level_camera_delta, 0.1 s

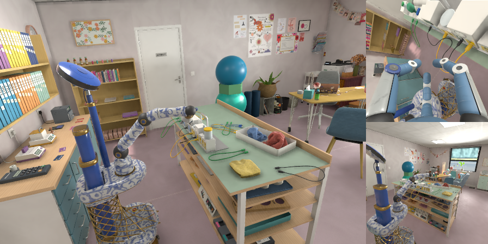R -29 555 1464, -18 57 80, 13 82 -55, 29, tips 0 -22 147, 19 11 146, -20 11 146. Base. Camera 1660, -3 36 93, 100 8 0

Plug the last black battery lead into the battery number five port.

R500500500t500499500i500500500m500500500 B500447521
